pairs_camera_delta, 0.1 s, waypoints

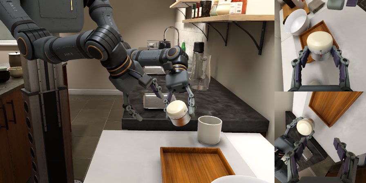R 32 39 665, 49 66 57, -68 70 -23, 78. L 134 69 728, -5 85 -52, -87 22 45, 61. Camera 380, 0 -96 -28

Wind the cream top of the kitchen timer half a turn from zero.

R: position x=+1 y=-1 z=+0 rotation rx=-0.5 ry=+0.3 rz=+0.0 | L: position x=-59 y=+21 z=-11 rotation rx=+10.2 ry=+8.4 rz=+3.5 grip=-10
